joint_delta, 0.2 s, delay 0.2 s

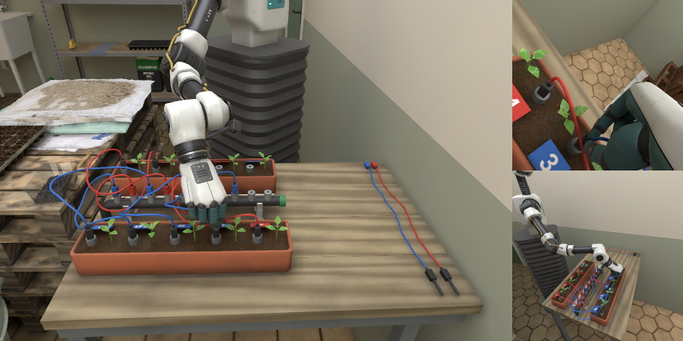R joints 21 46 62 44 -53 -2, 480 -621 112, 1 0 -100, 95 -32 1, 0, tips 15 37 124, 16 53 125, 6 44 67, -10 41 60, -22 41 54. Torso joints 439. Base. Camera 922 -945 586, -60 60 -53, 70 71 1

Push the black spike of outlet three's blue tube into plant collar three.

R502493485500505491501t502519493i503482492m500500498r500500499l500500499 B500500500
